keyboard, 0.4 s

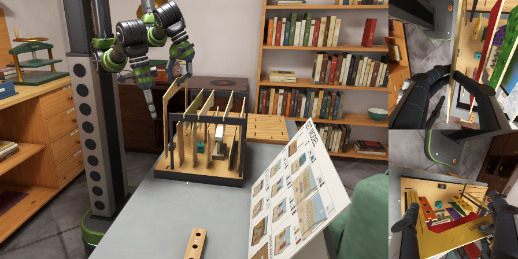R -149 280 980, 11 83 55, -19 -53 83, 126, tips 0 -75 146, 12 74 147, -12 74 146. L -63 242 1063, -17 98 6, 96 18 -20, 0, tips 0 6 144, 12 -8 146, -12 -8 146. Base. Camera 529, 0 38 93, 100 0 0

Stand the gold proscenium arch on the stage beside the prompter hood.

R> x1 L> a1 f19
